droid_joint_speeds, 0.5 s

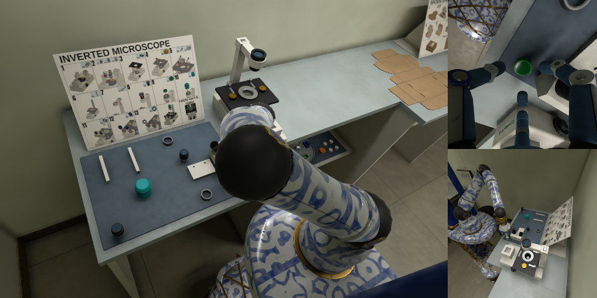R joints -77 52 -77 138 69 55 -56, 354 71 52, 0 0 -100, 99 11 0, 55, tips 0 -35 146, 31 17 147, -30 18 146. Torso joints 578. Base. Camera 11 409 754, 50 -37 -78, -44 -89 14

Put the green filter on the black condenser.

[0.05, 0.01, 0.10, 0.00, 0.07, -0.06, -0.16, 0.62, 0.000, 0.000, 0.000, 0.000, 0.000, 0.000, 0.000, 0.000, 0.000, 0.000, 0.000, 0.000, 0.000]
